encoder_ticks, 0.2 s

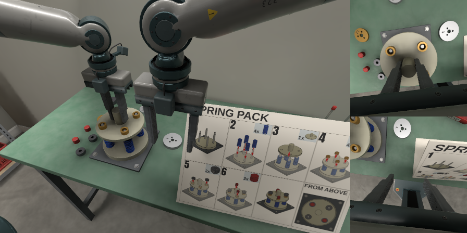R joints 128 1 -100 111 -57 71 -79, 386 113 207, 0 0 -100, 0 -100 0, 80. L joints -40 126 43 123 111 -73 54, 485 333 147, 0 0 -100, 1 -100 0, 34. Torso joints 640. Base. Head 17 41. Camera 136 28 523, 72 22 -66, 29 -96 0
3499,2057,914,3307,1404,2850,1144,80,1588,3477,2533,3442,3310,1215,2662,34,640,0,0,2048,2242,2518

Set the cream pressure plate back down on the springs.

3499,2057,914,3308,1404,2850,1145,80,1583,3478,2530,3444,3304,1222,2665,24,640,0,0,2048,2242,2518
